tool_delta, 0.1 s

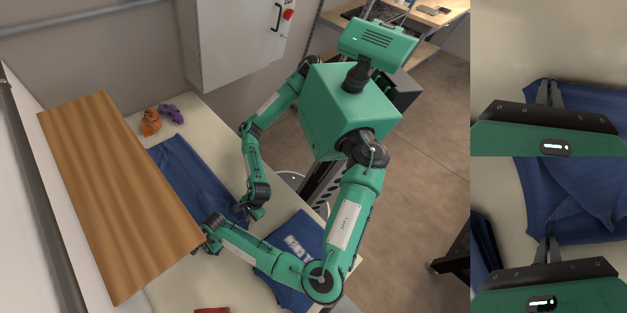R 104 978 360, -16 98 -14, -62 1 78, 6. L -68 978 230, -16 98 -12, -62 -1 78, 7. Base. Camera 1776, 4 81 58, 100 -5 0

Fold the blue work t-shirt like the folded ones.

R503497485503504500501 L502497485500507501499 B500500500
